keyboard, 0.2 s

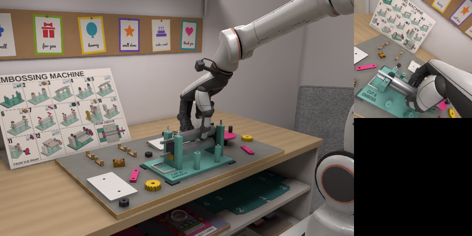R 63 303 921, 2 99 -11, -60 10 80, 35, tips 21 38 177, 34 95 178, 9 94 178, -14 57 91, -31 56 82. Base. Camera 415, 0 27 96, 100 -2 0

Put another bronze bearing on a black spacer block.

> x1 ring 0 0 1 little 0 1 1
